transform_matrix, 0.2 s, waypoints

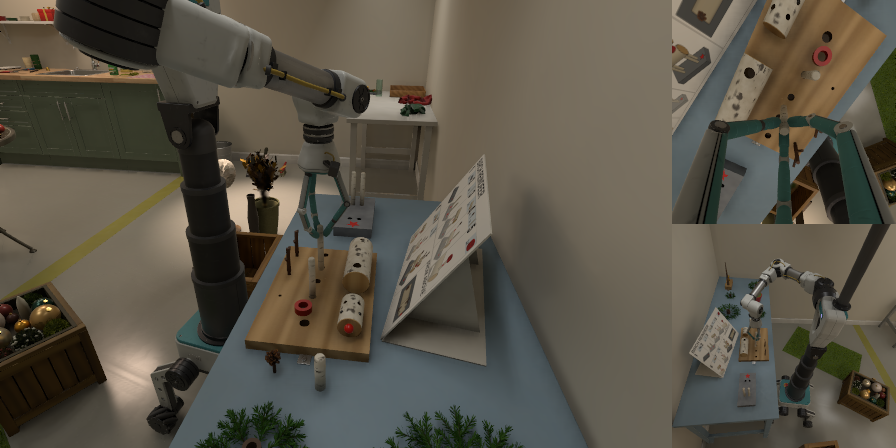R 402 -153 115, 0 0 -100, -99 -17 0, 9, tips 0 -11 198, 10 6 199, -8 5 199. Base. Camera 648 -829 511, -26 85 -46, 95 30 1
matrix: 0.165 -0.986 0.002 0.402 -0.986 -0.165 0.000 -0.153 0.001 -0.002 -1.000 0.115; gripper: 0.009; thumb: 0.000 -0.011 0.198; index: 0.010 0.006 0.199; middle: -0.008 0.005 0.199
base: 0.000 0.000 0.000

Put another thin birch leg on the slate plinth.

matrix: 0.166 -0.986 0.001 0.400 -0.986 -0.166 -0.001 -0.088 0.001 -0.001 -1.000 0.124; gripper: 0.000; thumb: 0.000 -0.003 0.195; index: -0.002 -0.001 0.194; middle: 0.004 -0.002 0.194
base: 0.000 -0.001 0.000
